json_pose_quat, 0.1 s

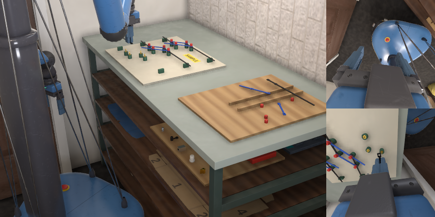R 478 49 873, 0 0 -100, -92 39 0, 4. L 150 216 628, 0 0 -100, 0 -100 0, 94. Base. Camera -894 -1244 1508, 69 56 -46, 62 -79 -4
{"right": {"position": [0.478, 0.049, 0.873], "rotation": [0.001, 0.551, -0.834, 0.002], "gripper": 0.004}, "left": {"position": [0.150, 0.216, 0.628], "rotation": [0.000, -1.000, 0.000, 0.000], "gripper": 0.094}, "base": [0.000, 0.000, 0.000]}

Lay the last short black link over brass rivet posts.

{"right": {"position": [0.480, 0.064, 0.875], "rotation": [0.001, 0.533, -0.846, 0.002], "gripper": 0.000}, "left": {"position": [0.150, 0.216, 0.629]}}
